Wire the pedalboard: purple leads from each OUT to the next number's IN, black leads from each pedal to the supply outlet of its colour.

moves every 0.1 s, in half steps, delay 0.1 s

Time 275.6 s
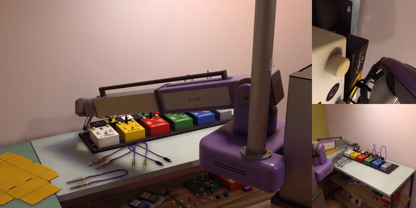C520 R443682711579546539452508587000t516537604i519556603m507532570r492528564l483531557e439647655

R509516505
hold
R509516503
R510516500
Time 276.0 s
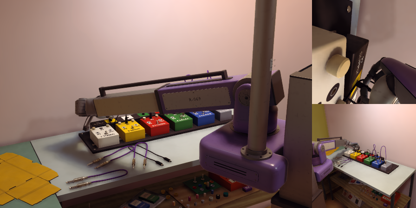C520 R443682711579546540452508587000t516537604i519556603m507532570r492528564l483531557e439648655

hold
R509516503
hold
hold
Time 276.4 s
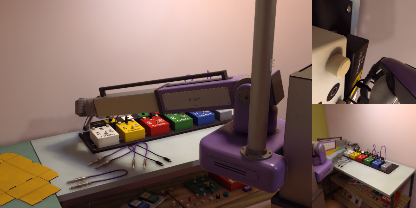C520 R443683711579546540452508587000t516537604i519556603m507532570r492528564l483531557e439648655

R509510505
R509508505
R509512505
R509516505
R507518505
hold
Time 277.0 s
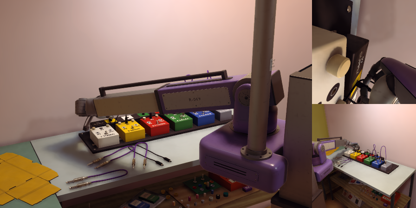C520 R443683711579546540452508587000t516537604i519556603m507532570r492528564l483531557e439648655

R509516503
hold
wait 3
R507508503
R504500501t505524482
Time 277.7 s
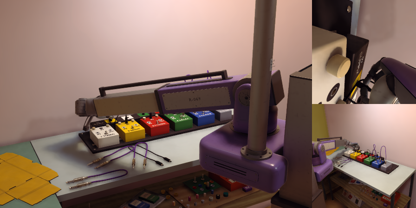C520 R443683711579546540452508587000t516537604i519556603m507532570r492528564l483531557e439648655

R504498501t504518487i504485489m500500503r499500502l501500502
Rt502505495i501498497m500501506r499501506l500501509
Rt501495500i499508502m499504514r499503513l500500510
Rt500493499i499510502m500502509l499502511
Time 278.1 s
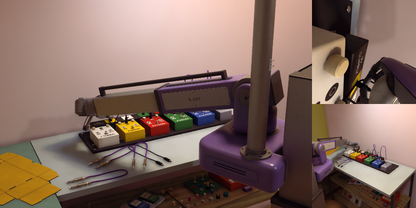C520 R443682711580546539452508587000t517537605i519556603m507532573r492529566l483530559e439647655

Rt499492500i498510503
Rt500495500m500501503r500501503l500502505
Rt500499500i499503501l500501502
R502498500500500502500i499501501m499501503
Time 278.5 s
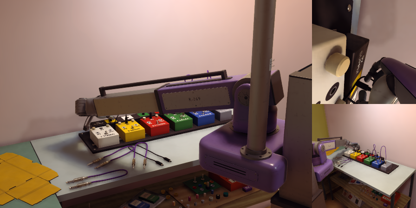C520 R443682711580546539452508587007t517529604i518567605m507535583r491532578l482532570e439647655

R504496499501498508500m500501503
R508494499502496514500
R510494500503494516500i500499500m500501502
R508494501503494516500i500498499
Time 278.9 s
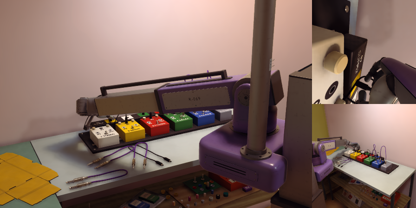C520 R444682711576550541450505587007t517530604i517567606m507536586r492532578l482533570e443646654

R506496501502496512500
hold
Ri500499500m500500501
hold
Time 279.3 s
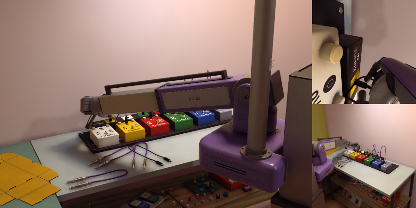C520 R444682711572554544448500585006t517530604i518565605m507536586r492532578l482533570e445645654

hold
Rm500501502
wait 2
R504500499t500501500i500498499
Rt500505500i501495499m500500501
hold
R502500502i500496499
Rt500502500i500496499
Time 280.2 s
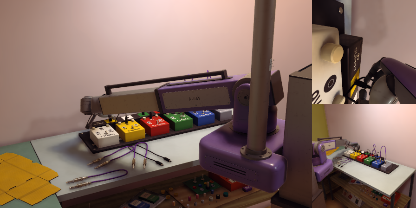C520 R444682711572554543448500585000t517534604i519561604m507536586r492532578l482533570e445645654

Ri500501500
Rt501501498i501496498m499500500
Rt502512493i503487492m500499497r500499496l501499498
Rt503520487i505479485m500498496l501499496
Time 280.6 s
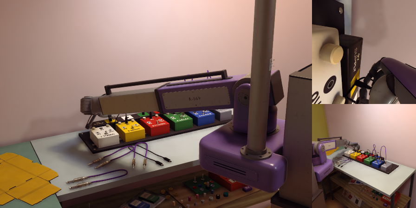C520 R444682711572554543448500585000t517535604i519560604m506536586r492532578l482533570e445645654

Rt503523485i505478483m500498496r500499496l502499496
R504500499t502519488i504482487m500498496r500499496l502500496
R504504499t502516492i503486491m500499496r500499496l502500496
R504510499t501513492i502488492m500499496r500499496l501499496
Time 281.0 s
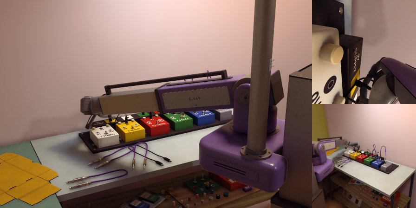C520 R444682711572554543448500585000t518537603i519557603m506533581r492530574l483531565e445645654

R504514501t502516491i503485490m500499496r500499496l501499496
R504518501t503518488i504483487m500499496r500499496l500499496
Rt504520486i504481485m500499496r500499496
Rt505522485i505479484m500499496r500499496l500500497
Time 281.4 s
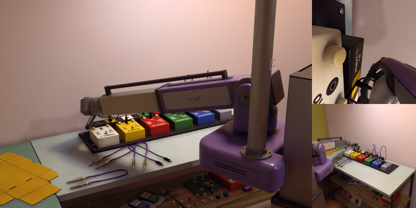C520 R444683711572555544448500585000t516538603i519557603m507532576r492529569l484530560e445646654

Rt505523484i505479483m500500496r500499496
R506514501r500500496
Rm500500497
R506510501t505520486i504481486m501500500r500500499l500501501
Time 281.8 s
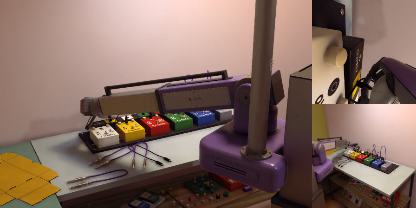C520 R444683711571555544448500585000t515538603i519557602m507532572r492528566l483530557e445646654

R506502501t504510494i502491495m500502505r500500503l500500502
R506498501t502497500i499505501m500501507r499501506l500500507
R506498501t501491501i498510503m499502509l499500509
Rt500489502i498511502m499503509r500501504
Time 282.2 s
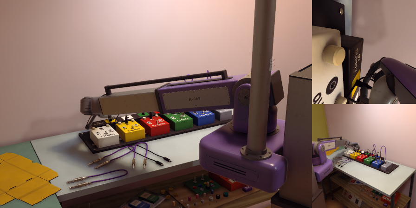C520 R444683711572555543448500585000t517535603i519561603m507533578r492529571l483530562e445646653

R504498501t500490502i497510502m499503508r500501503
Rt501496500i499504501m500501505r500501504
R502496502t500500499i499500500m500501505r500501504l501501502
R495490497m500501504l501501502
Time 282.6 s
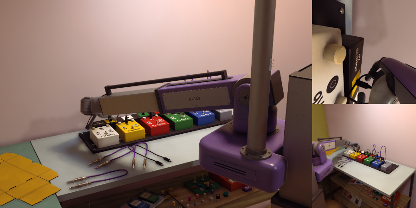C520 R444682711572554544448500585011t518526604i517569605m506535584r492530575l482531567e445645653

R481480487m500502504r500501503l500502504
R471472475498500500500i500499500
R471468462492498501500m500501500
R486472454482492501500m500500499
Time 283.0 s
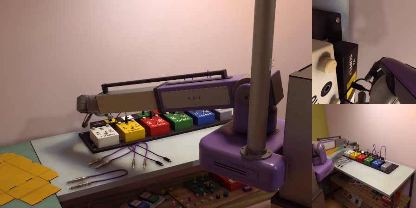C520 R439678706572555543448502585010t517527604i517568605m506537588r492531578l482533570e441641650

R507480448472488503500
R521486446466486502500
R527490444464486502500
R527492444464486502500
